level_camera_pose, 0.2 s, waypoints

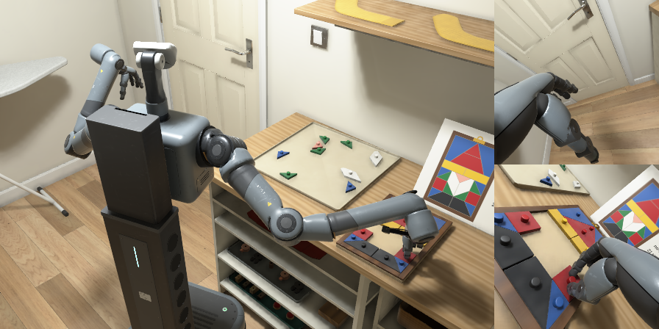R 457 1065 1055, -1 100 0, 37 0 93, 2, tips 17 33 123, 24 58 125, 6 43 70, -13 40 62. L -508 877 1826, 0 100 0, -42 0 -91, 96, tips 17 13 122, 29 -106 123, 6 -107 125, -18 -107 121. Base. Camera 1105, -2 57 82, 100 3 0
R614766514499600500537500593002t500500500i500500500m500500500r500500500 L373719707500600500458500409096t500500500i500500500m500500500r500500500 B500500500

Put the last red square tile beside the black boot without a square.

Rt500499500i500501500m500500501
